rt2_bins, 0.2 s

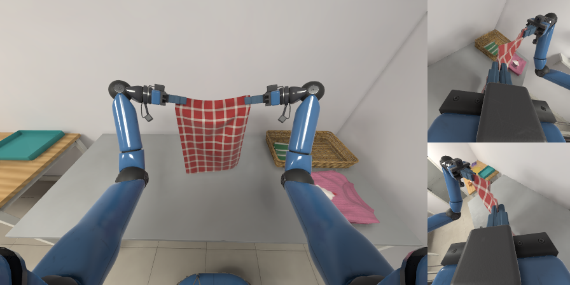R 679 -144 1329, 32 90 -29, 87 -40 -27, 2. L 682 129 1328, 29 -91 -29, -89 -37 28, 6. Base. Head 0 42. Camera 115 0 1601, 74 0 -67, 0 -100 0

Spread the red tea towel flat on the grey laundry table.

0 128 128 128 128 128 128 255 128 128 128 128 128 128 254 128 128 128 128 128
